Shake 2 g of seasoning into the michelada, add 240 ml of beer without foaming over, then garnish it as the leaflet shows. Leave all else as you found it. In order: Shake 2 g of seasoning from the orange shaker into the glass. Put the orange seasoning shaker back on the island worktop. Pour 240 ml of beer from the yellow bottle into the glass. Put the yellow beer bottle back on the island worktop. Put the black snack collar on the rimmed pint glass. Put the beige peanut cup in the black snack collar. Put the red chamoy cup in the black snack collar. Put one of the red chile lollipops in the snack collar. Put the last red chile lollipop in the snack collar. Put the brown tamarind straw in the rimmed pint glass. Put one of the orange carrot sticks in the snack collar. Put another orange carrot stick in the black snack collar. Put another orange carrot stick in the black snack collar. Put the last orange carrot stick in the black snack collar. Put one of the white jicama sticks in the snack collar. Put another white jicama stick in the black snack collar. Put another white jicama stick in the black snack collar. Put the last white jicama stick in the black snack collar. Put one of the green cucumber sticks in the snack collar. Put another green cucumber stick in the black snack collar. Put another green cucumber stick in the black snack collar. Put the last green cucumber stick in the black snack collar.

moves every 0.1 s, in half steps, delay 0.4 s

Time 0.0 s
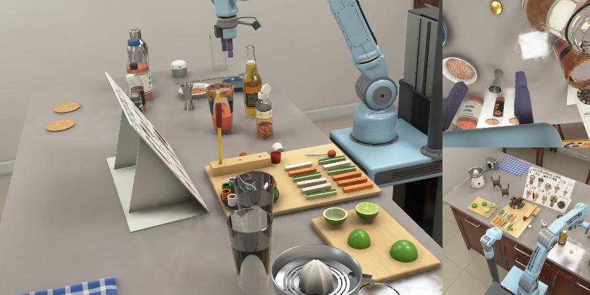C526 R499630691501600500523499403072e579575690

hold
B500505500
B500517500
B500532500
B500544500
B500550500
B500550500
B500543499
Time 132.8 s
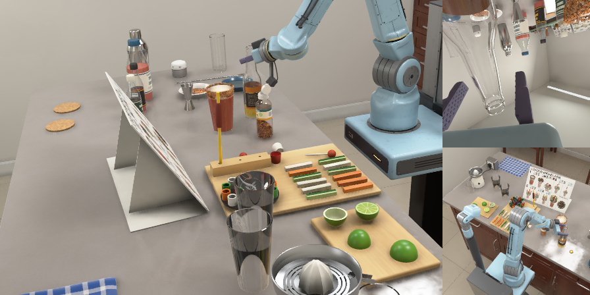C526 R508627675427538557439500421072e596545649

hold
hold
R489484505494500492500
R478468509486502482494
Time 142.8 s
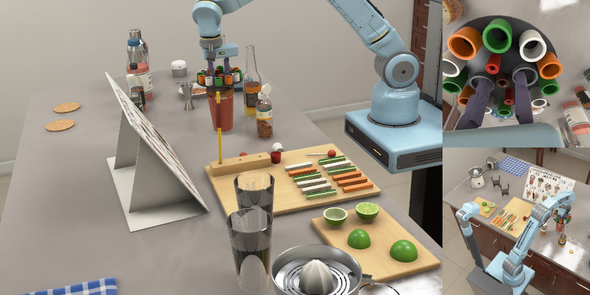C526 R485635653500600500402500478035e562560659

R499518498
R499520498
R500518500
R500516500
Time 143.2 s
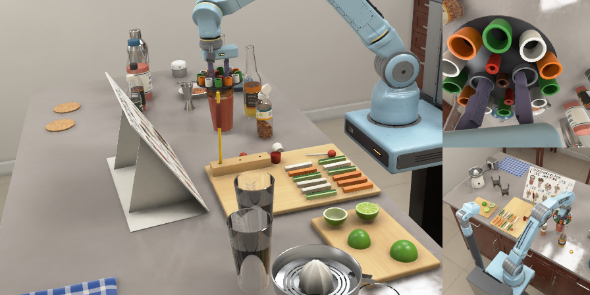C526 R485636653500600500402500478035e562560659

R500514500
R500508500
hold
hold
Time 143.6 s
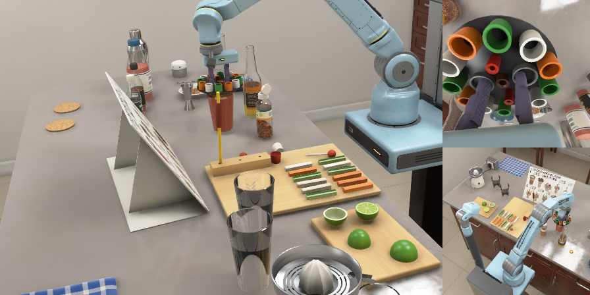C526 R485640653500600500402500478035e560561659

R497506499500500500510
R496504500500500500509
R495504498
R495500498
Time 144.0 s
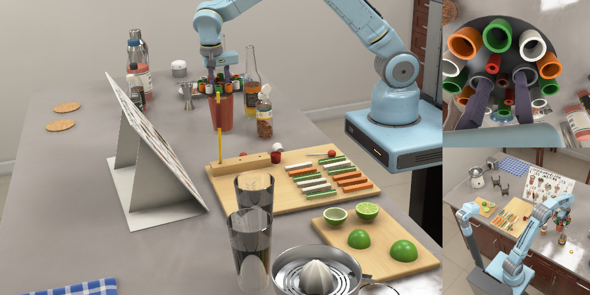C526 R485640653500600500402500478035e560561659

hold
hold
hold
hold
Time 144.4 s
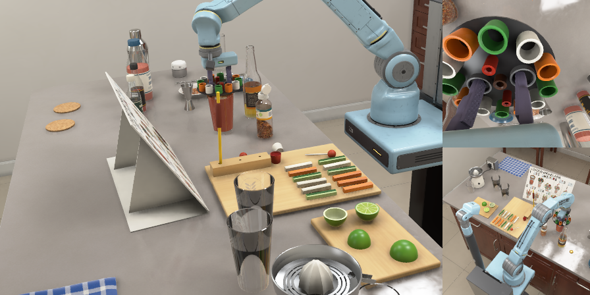C526 R484641653500600500402500478044e559562659

hold
R500480500
R503458496
R515448481499500498500
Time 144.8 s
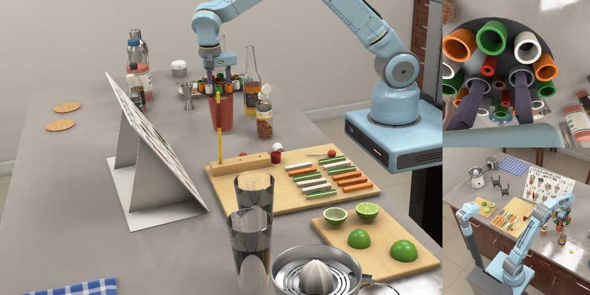C526 R484641653500600500402500478044e559562659

R527452461497500495497
R542474438496500493500
R553500419495498491497
R559520413495498491500
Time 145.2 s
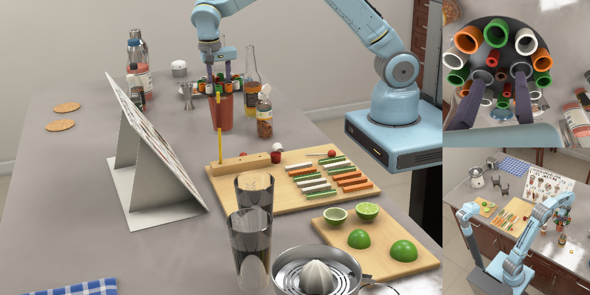C526 R486632650501600499402501478044e562559658

R556532417498500492500
R557542419498502492500e508496476
R556548422497502490497
R555552427497502490500
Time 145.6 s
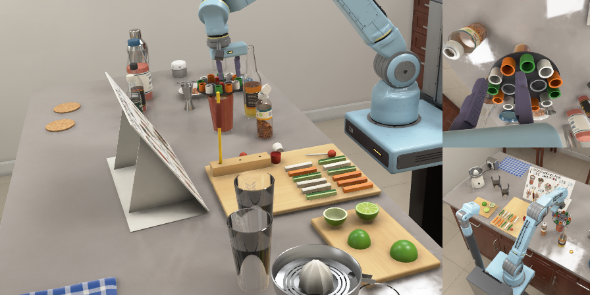C526 R496632635506600496403505478041e567556653

R556558429497502490500
R556564435495502489500
R553570446495502489500
R546578467495502489500
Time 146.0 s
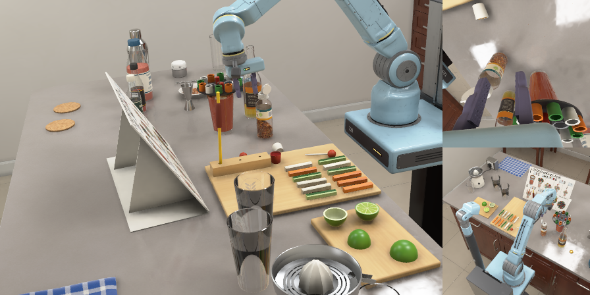C526 R509644617513599495403512479038e569556647

R537582490495502489500
R519562515
R501536529
R498514521
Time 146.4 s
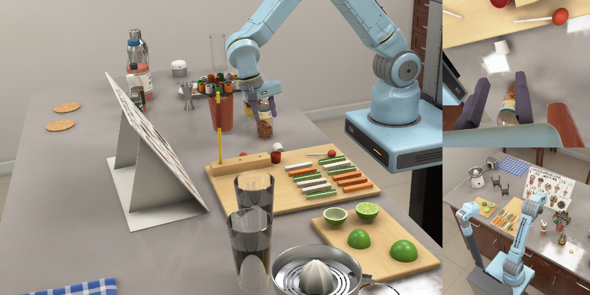C526 R519657607520598492404518480038e566559642

R498504510
hold
R500500500
R500502500
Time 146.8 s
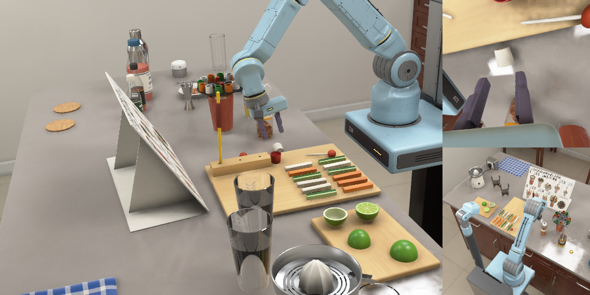C526 R521667611523597490404520480038e562562643

R504512498
R507526496
R509534495
R509534495
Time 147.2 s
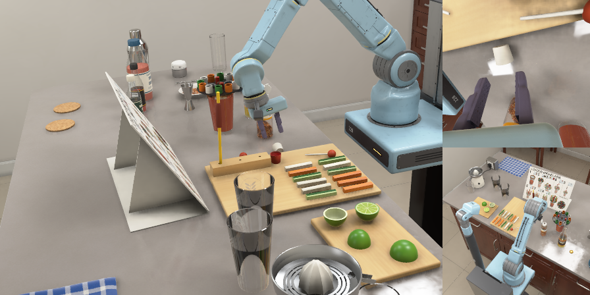C526 R521667611523597490404520480038e562562643

R510530497
R508526498497500499487
R506514499
R505504502500500500500
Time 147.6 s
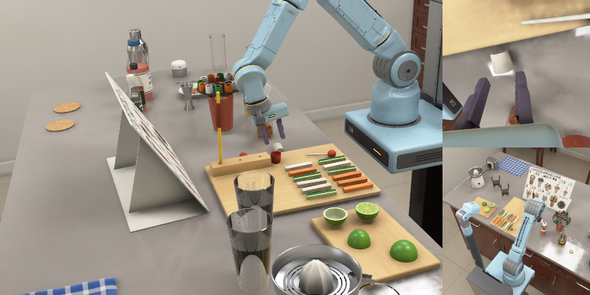C526 R523674610523597490404520480038e559564641

hold
R502500499500500500493
R500500500
hold
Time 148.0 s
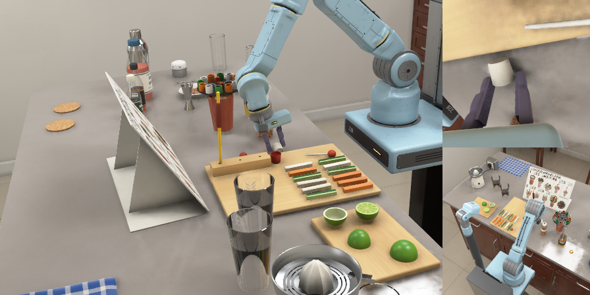C526 R524677610523597489404520480029e558566641

hold
R496478502
R493456504505498502500
R486442507522494504500e531478482
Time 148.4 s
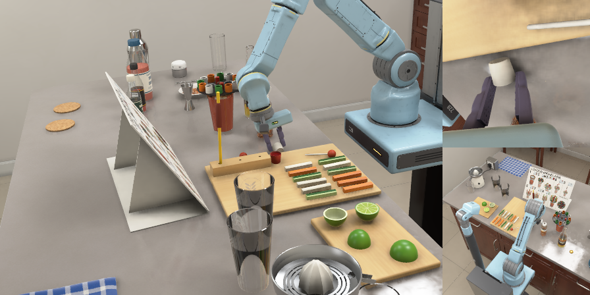C526 R524677610523597489404520480028e558566641

R479436511539488507500
R471434517548486509500
R466436526550484510500
R461446538551480512500
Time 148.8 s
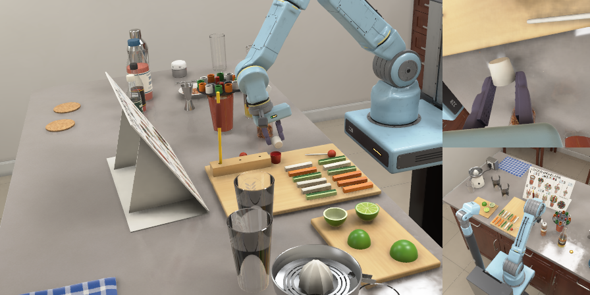C526 R523669611522598496404521479028e562562640

R459456546551478512500
R457464551552478514500
R454468551550476515500
R459462548549476513500
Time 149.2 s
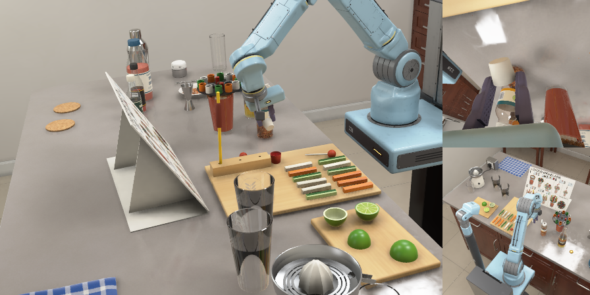C526 R516656617513594532406522475028e568561630

R467452546550478515500
R482438548548478516500
R495424552547480516500
R503422555539484518500
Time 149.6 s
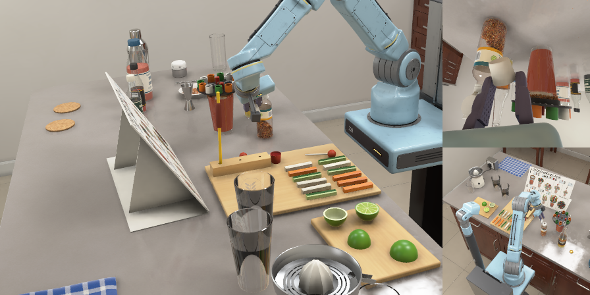C526 R506646629495573568409524467028e570564622

R501432554532486519500e535474511
R486444557527488522500
R469458559520490526500
R450480555513488529500
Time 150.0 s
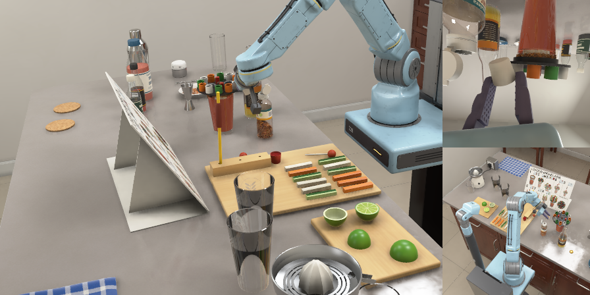C526 R505631640477548585411524462028e578560618

R443504547506486533500
R457524529499490528500
R479534511497494520500
R494526501497496511500
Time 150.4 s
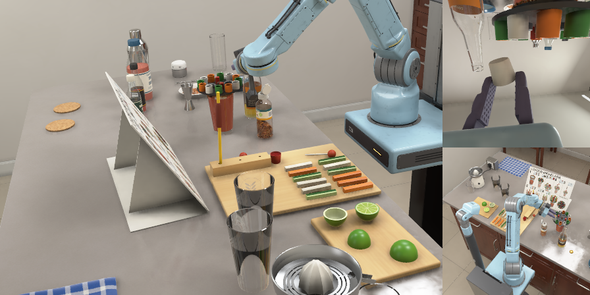C526 R497624652462530587411512457028e580558621

hold
hold
hold
R497506504501500502500
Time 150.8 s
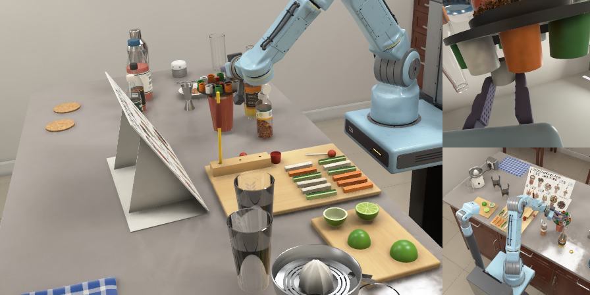C526 R493629655454526585412499453028e575561620

R496514506500500504500
R496520505
R498520501
hold
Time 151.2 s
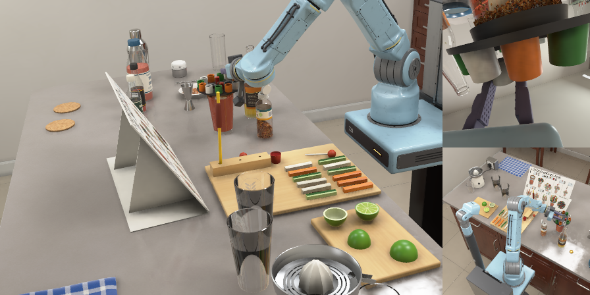C526 R493630655454526585412499453028e575561620

R500504500
hold
hold
R500500500500500500510
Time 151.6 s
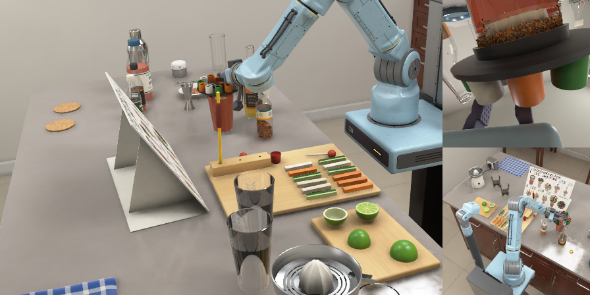C526 R492633656453525585412498452028e573563619

R500500500500500500506
R499500498
hold
hold
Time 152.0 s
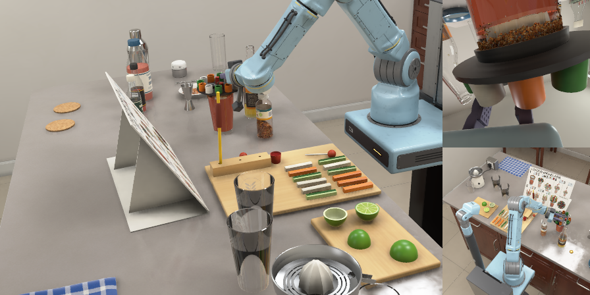C526 R492633656454525585412498452028e573563619

R497500499
hold
hold
hold
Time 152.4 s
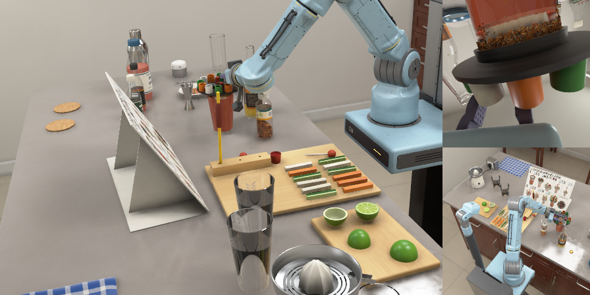C526 R492633655454525585412498452034e573563619

R503478496497498499500
R506460486495494494500
R520468456485482480500
R533496424478472466500
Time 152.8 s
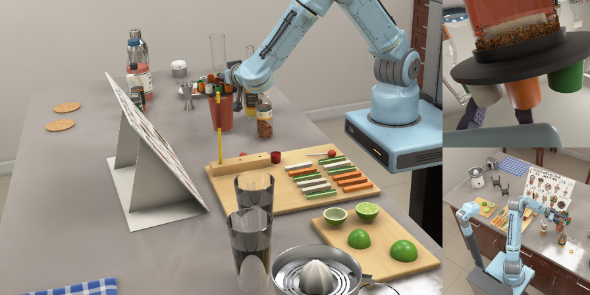C526 R492633655454525585412498452034e573564618

R540518407475468461500
R540534403475468461500
R538544404476466458500
R537550407477466456503
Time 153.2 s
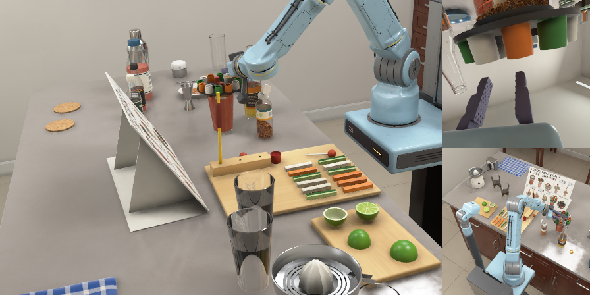C526 R496628646448541575419504442034e581555625

R537550411477468456500
R536552409477468456500
R541548409475468456500
R545548407475468456500
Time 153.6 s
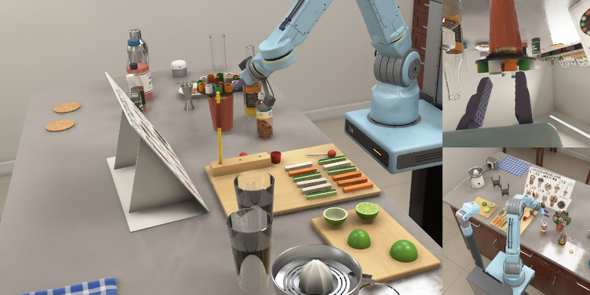C526 R504637626449568553438514423034e585552629

R545548405475468456500
R547546404475468456500
R547548408475468456500
R542550420476470458500
